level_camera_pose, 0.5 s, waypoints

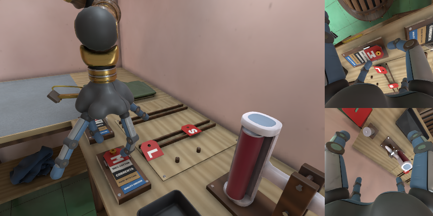R 312 48 141, 0 100 0, -48 0 87, 195, tips 0 -110 179, 109 0 179, 0 109 179, -109 0 179. L -127 313 395, 0 100 0, -83 0 56, 72, tips 0 46 178, 144 0 159, 0 -46 178, -145 0 158. Camera 365, 1 45 89, 100 -3 0
R578512285500600500452500587195t500500500i500500500m500500500r500500500 L468578349500600500417500556072t500500500i500500500m500500500r500500500

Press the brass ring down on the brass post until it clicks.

L462559354500600500417500556090t500509501i502500499m500491502r499500500
